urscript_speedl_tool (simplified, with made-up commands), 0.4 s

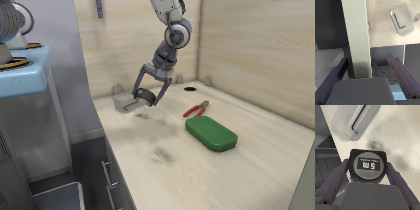R -48 240 606, -42 85 30, 88 47 -10, 71. L -251 -23 889, 0 100 0, 43 0 -90, 80. Camera 340, -1 41 91, 100 2 0

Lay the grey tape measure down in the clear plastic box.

right: speedl(in_tool([0.113, -0.064, 0.054, 0.03, 0.11, -0.70]), a=5)
right: rq_move(60)
left: speedl(in_tool([0.000, 0.000, 0.000, 0.00, 0.00, 0.00]), a=5)
left: rq_move(0)
